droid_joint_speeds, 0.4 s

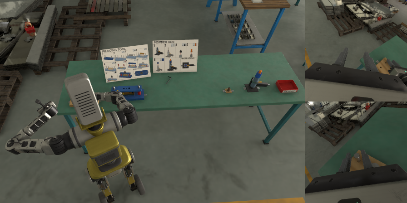R joints 64 4 -81 59 -164 39 60, 667 58 81, 80 31 -51, 36 -93 0, 31. L joints 65 59 -64 133 25 -98 -98, 483 278 246, 79 32 -53, 38 -92 0, 48. Torso joints 469. Base. Camera -721 5 1518, 55 -28 -79, -46 -89 -1

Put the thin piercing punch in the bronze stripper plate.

[-0.01, -0.04, 0.00, -0.10, 0.00, -0.06, -0.01, 0.72, 0.00, 0.00, 0.00, 0.00, 0.00, 0.00, 0.00, 0.57, 0.000, 0.000, 0.000, 0.000]
